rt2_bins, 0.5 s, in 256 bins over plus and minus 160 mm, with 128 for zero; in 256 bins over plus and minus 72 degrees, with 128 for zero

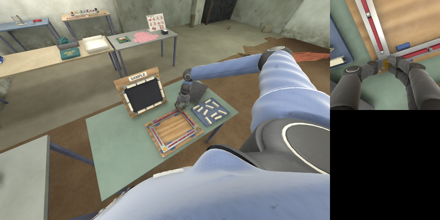R 656 -427 51, 1 3 -100, 25 97 3, 9, tips 0 -16 175, 15 14 177, -15 18 178. Base. Camera 123 -38 872, 56 -23 -80, -39 -92 0

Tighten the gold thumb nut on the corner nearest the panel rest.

0 129 127 128 128 128 111 255 128 128 128 128 128 128 128 127 128 128 128 128
